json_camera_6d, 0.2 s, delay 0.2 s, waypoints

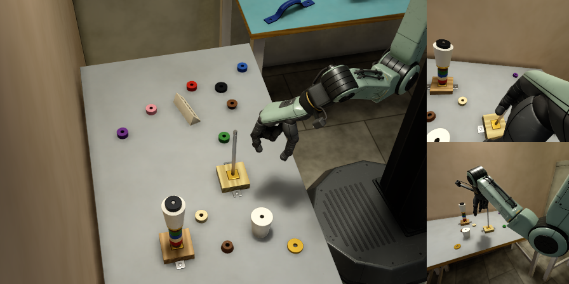R 148 21 1551, -10 80 60, -92 -30 25, 29, tips 20 21 149, 20 87 150, 8 52 89, -13 48 79. Camera 2228, 1 -64 -77
{"arm": {"position": [0.148, 0.021, 1.551], "rotation": [-0.378, 0.526, -0.762, -0.921, -0.299, 0.250], "gripper": 0.029, "thumb": [0.020, 0.021, 0.149], "index": [0.020, 0.087, 0.150], "middle": [0.008, 0.052, 0.089], "ring": [-0.013, 0.048, 0.079]}}

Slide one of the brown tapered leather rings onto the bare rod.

{"arm": {"position": [0.130, -0.024, 1.638], "rotation": [-0.585, 0.353, -0.730, -0.783, -0.481, 0.394], "gripper": 0.029, "thumb": [0.020, 0.022, 0.149], "index": [0.020, 0.090, 0.150], "middle": [0.008, 0.052, 0.090], "ring": [-0.013, 0.048, 0.080]}}
